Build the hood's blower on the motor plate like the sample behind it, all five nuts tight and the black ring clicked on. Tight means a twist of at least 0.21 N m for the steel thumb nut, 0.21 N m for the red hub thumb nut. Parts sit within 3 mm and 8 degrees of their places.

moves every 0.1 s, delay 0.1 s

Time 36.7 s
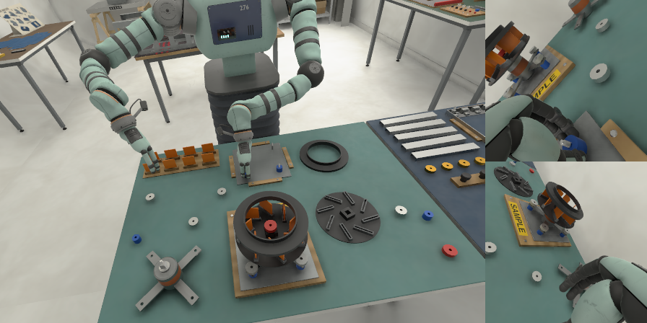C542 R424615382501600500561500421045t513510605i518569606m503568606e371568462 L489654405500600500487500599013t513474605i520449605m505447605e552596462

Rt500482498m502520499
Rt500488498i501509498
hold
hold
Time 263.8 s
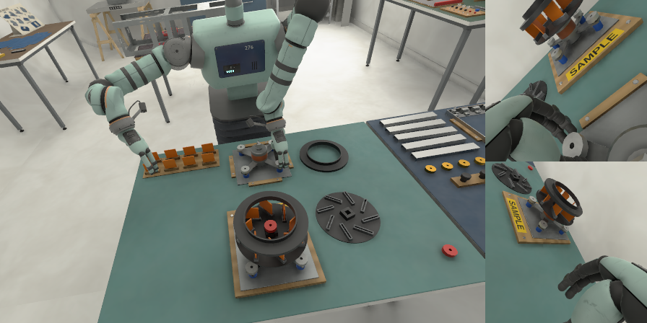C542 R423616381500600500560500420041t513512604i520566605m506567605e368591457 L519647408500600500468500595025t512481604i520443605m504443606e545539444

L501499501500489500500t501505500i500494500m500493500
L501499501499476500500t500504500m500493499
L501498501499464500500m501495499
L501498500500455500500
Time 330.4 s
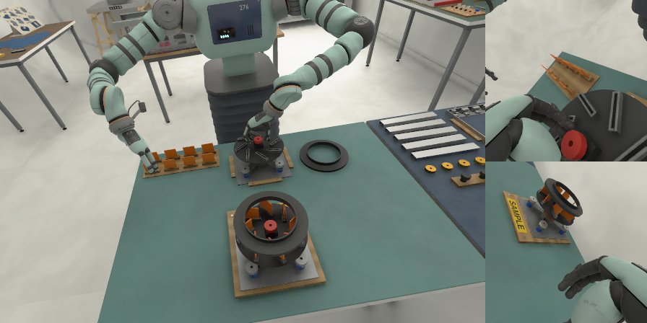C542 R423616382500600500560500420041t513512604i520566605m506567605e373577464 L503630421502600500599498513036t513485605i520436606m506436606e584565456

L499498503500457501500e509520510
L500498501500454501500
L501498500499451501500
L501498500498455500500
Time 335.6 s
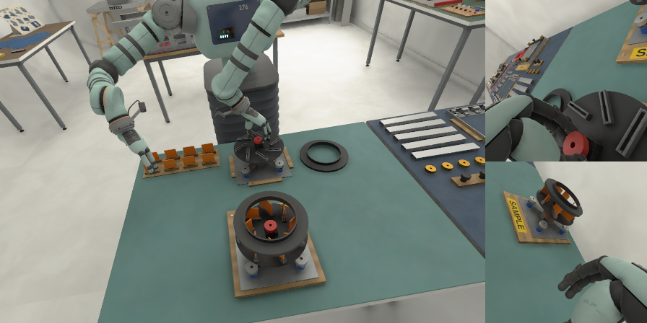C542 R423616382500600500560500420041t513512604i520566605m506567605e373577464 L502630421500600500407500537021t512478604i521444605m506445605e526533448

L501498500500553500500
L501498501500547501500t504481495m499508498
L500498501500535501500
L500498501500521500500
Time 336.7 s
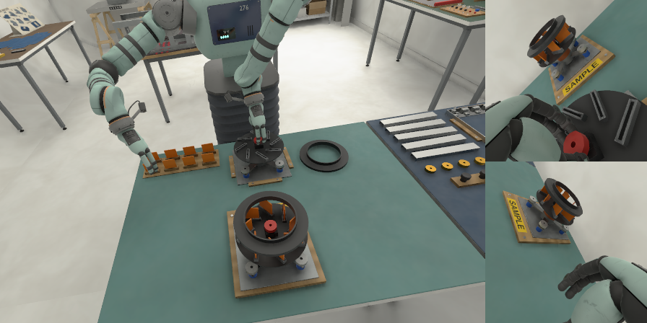C542 R423616382500600500560500420041t513512604i520566605m506567605e373577464 L502630421500600501470500595021t514478605i520443606m504445605e537525447

L501498501500496500500t500501500i500498500m500498500
L501499501499493500500t500501500i500497500m500497500
L501499501499488500500t500502500i500497500m500497500
L501498501500476500500t500506500i500495500m500494500
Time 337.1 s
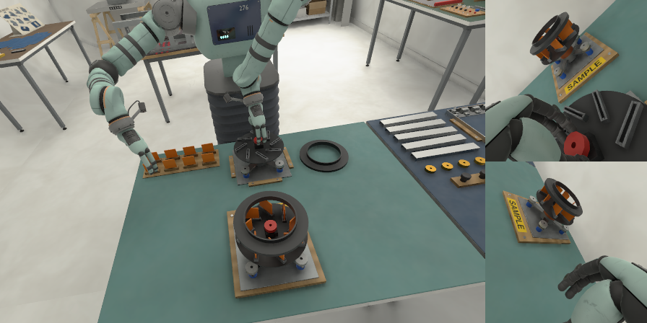C542 R422616382500600500560500420041t513512604i520566605m506567605e373577464 L502630421500600500465500594026t513480605i520441606m504443606e536525447

L501499500500464500500t500506499
L500499501500455500500t500504499m501496499e489521498
L501499502500449500500t499501500
L501499501500446500500
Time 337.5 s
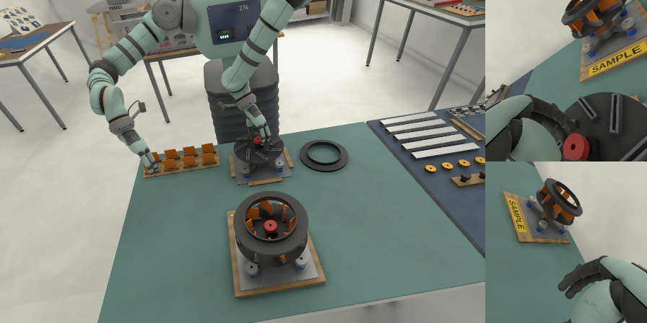C542 R422616382500600500560500420041t513512604i520566605m506567605e373577464 L502630421500600500424500565036t513486604i521437606m505437606e532531447

L501499501500445500500
L501499502500446500500t500499500
L501498502500446500500
L501498501499446500500
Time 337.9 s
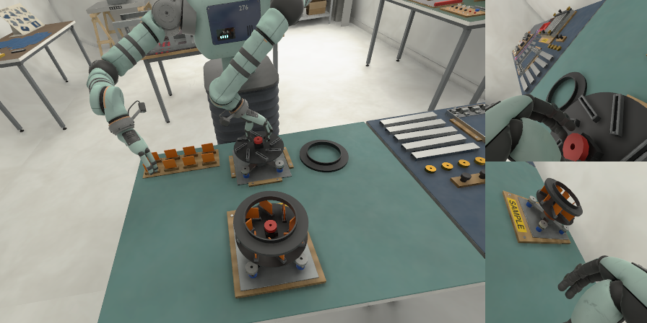C542 R422616382500600500560500420041t513512604i520566605m506567605e373577464 L502630421500600501401500487037t513486605i521436606m505436605e529541447

L501499501499446500500
L501499501500447500500
L502499501500447500500
L502499501500446500500
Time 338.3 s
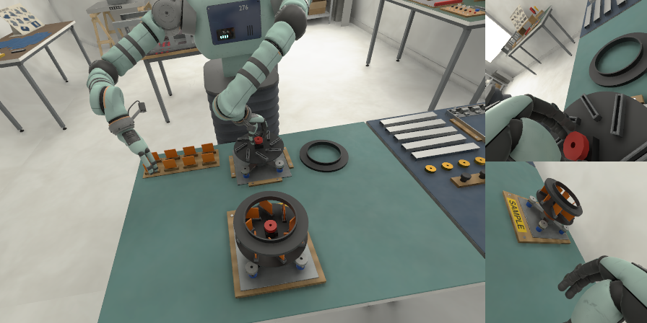C542 R422616382500600500560500420041t513512604i520566605m506567605e373577464 L502630421500600500443500418036t513485605i521436606m505436605e532550446

L502499501500446501500
L502499502499446501500
L501499502499446500500
L501498501500446500500
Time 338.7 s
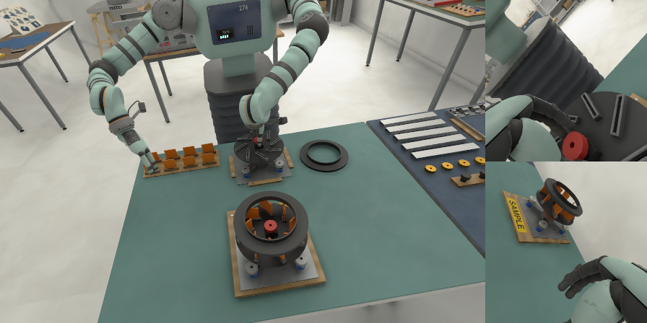C542 R423616381500600500560500420041t513512604i520566605m506567605e373577464 L502630421500600500522500402036t513485605i521436606m505436605e550556445

L501498501500446501500e554514512
L501498502499446501500
L500498502499446501500
L500499502499449501500
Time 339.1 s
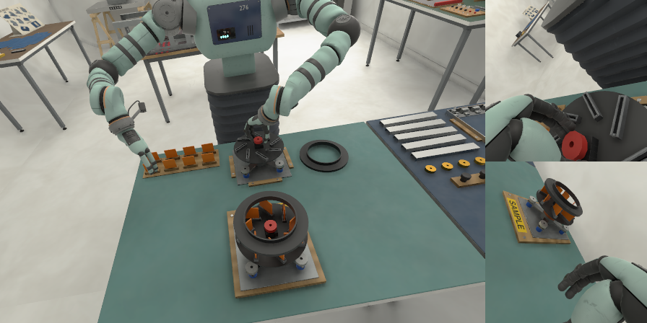C542 R423616382500600500560500420041t513512604i520566605m506567605e373577464 L502630421501600500587499450036t513485605i521436606m505436605e573560450

L500499502498453500500
L499498502499460501500e515487505
L498497503500469502500e510499505
L499497502500480501500e508510506
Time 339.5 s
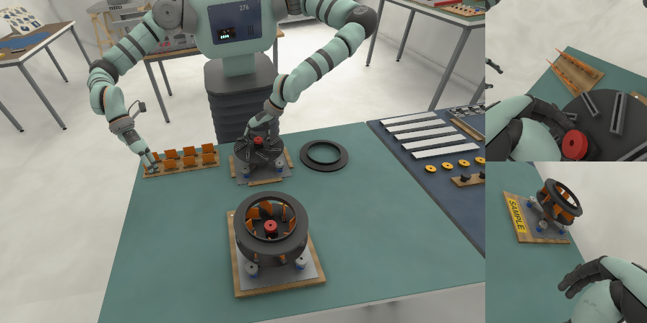C542 R423616382500600500560500420041t513512604i520566605m506567605e373577464 L502630421501600500598499518036t513485605i521436606m505436605e584557455

hold
hold
L501499502
Lt500499500i499503499
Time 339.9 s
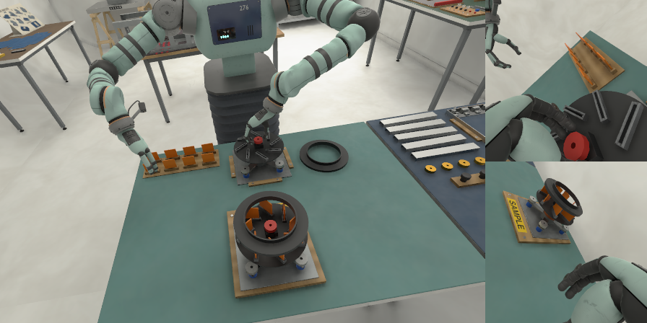C542 R423616382500600500560500420041t513512604i520566605m506567605e373577464 L502630421501600500594500535036t513485605i521436606m505436605e586559456

Lt500495500i499507499m500504500
Le501505502
Lt500495500m500504500
L501498502500501501500t500495500i500504500m500504500e501507502
L501499502500503500500t500496500i500499500m500504500e501506501
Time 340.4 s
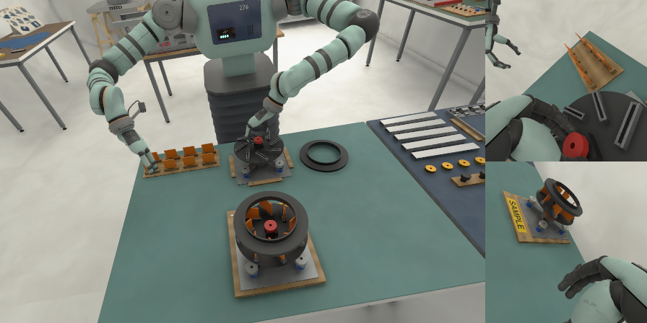C542 R423616382500600500560500420041t513512604i520566605m506567605e373577464 L502630421501600500594500535027t513481605i520442605m505440605e586560457

L501499501500505500500t500501500m500504500
L501499501500510500500t500496499i500502500m500501500
L501499501500515500500t501488497i500506499m500504499
L501499502500524500500t501489497
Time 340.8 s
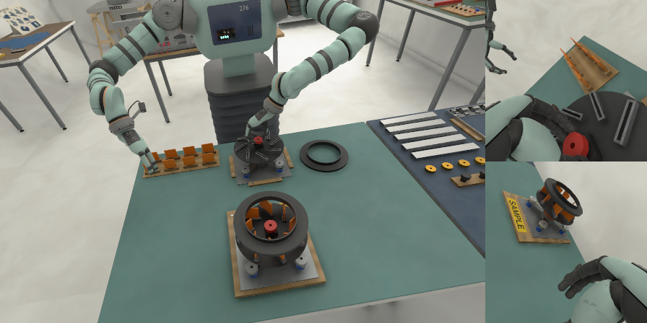C542 R423616382500600500560500420041t513512604i520566605m506567605e373577464 L502630421500600500596500527025t513480605i520441605m505442605e586561457

L501499502500535500500t501488497i499506498m500505498
L501499502500544500500t501488497i499508498m500506498
L500498502500551500500t501486496m500507497
L500498502499554501500t502484495i499509498m500508497
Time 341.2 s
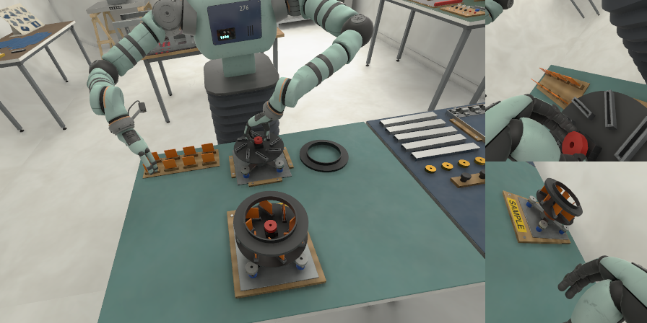C542 R423616381500600500560500420041t513512604i520566605m506567605e373577464 L502630421501600500598499478022t512477604i520442605m505442605e580563454

L501498502499553501500t502483495i499509498
L501499502500553500500
L501499502500554499500
L501498502499554499500
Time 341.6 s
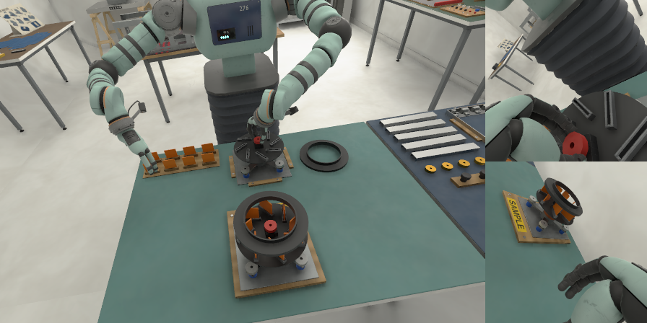C542 R423616381500600500560500420041t513512604i520566605m506567605e373577464 L502630421499600501552501415022t512478604i520443605m505443604e560560447

L501498502499554500500
L501498502499554500500
L502498502498554499500
L502498502498554499500
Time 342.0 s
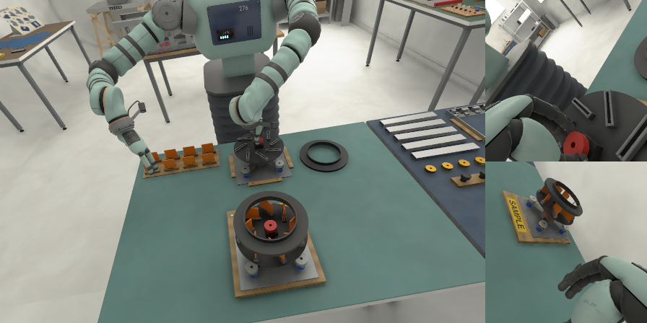C542 R422616381500600500560500420041t513512604i520566605m506567605e373577464 L502630421499600501474501403022t513478604i520443605m505444604e539554445

L502498501499554499500
L502498501499554499500
L502498501499554500500
L502498501500554500500
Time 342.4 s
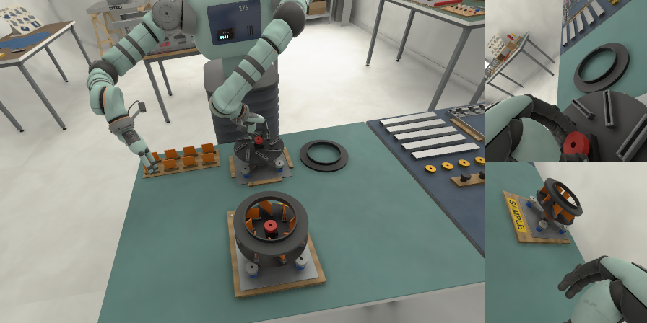C542 R422616382500600500560500420041t513512604i520566605m506567605e373577464 L502630421500600500412500452022t514478604i520443605m505444604e530546446

L502498500500554500500
L502498500499553500500
L502498501499552500500
L501498501500552500500e512482500
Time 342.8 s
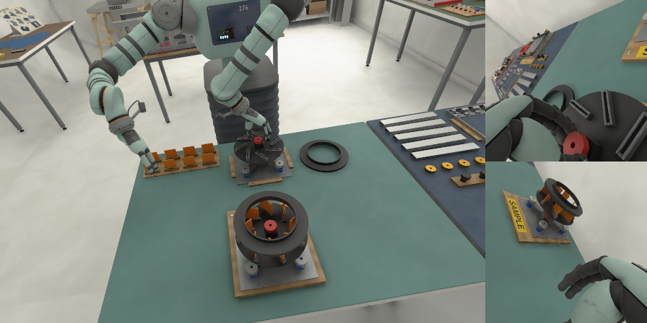C542 R422616382500600500560500420041t513512604i520566605m506567605e373577464 L502630421500600500405500531022t513478604i520443605m505444604e530535447

L501498500500552500500
L501498501500546501500
L501498501500534500500
L501498501500520500500
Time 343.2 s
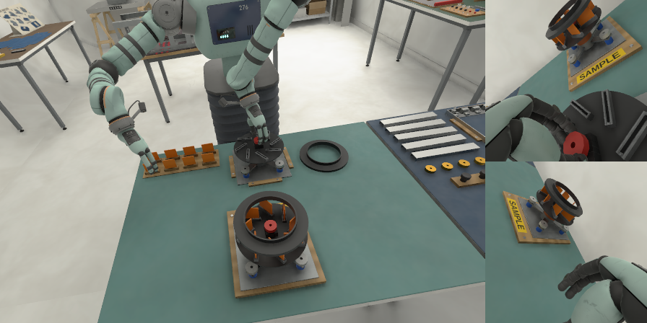C542 R423616382500600500560500420041t513512604i520566605m506567605e373577464 L502630421500600500453500588022t513478604i520443605m505444604e535527447

hold
L501498501500501500500
Li498510497m500506498
Li498509497m500505498
